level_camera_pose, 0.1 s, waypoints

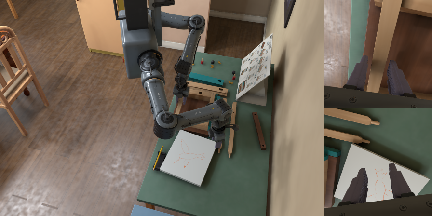R 262 1292 876, 5 100 4, 18 3 -98, 42. L 90 1373 1248, 0 100 0, 96 0 -28, 38. Base. Camera 1464, -2 75 66, 100 2 0
R565823469505600504518503402042 L523843562500600500596500472038 B500500500

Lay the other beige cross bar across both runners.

L523843562500600500596500472043
